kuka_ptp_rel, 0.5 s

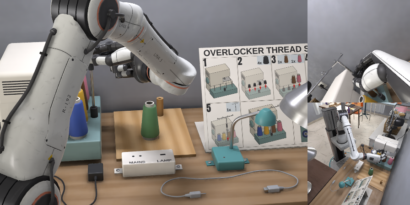R joints 18 32 100 -59 -87 158, 707 90 245, -4 99 -16, 100 5 1, 13, tips 25 50 176, 34 83 178, 8 84 178, -14 61 80, -31 60 72. Torso joints 470. Base. Camera -580 -394 746, 88 21 -43, 23 -97 -1

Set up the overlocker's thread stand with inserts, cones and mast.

PTP_REL {A1 0.97, A2 0.29, A3 -1.01, A4 -0.55, A5 -0.84, A6 1.16}
GRIP(42.5)
SET_thumb({thumb_x -3.3, thumb_y -17.1, thumb_z 0.6})
SET_index({index_x -0.2, index_y 14.1, index_z 0.3})
SET_middle({middle_x 0.1, middle_y 13.8, middle_z 0.5})
SET_ring({ring_x 0.4, ring_y -1.7, ring_z 6.3})
SET_little({little_x 0.6, little_y -3.7, little_z 8.6})
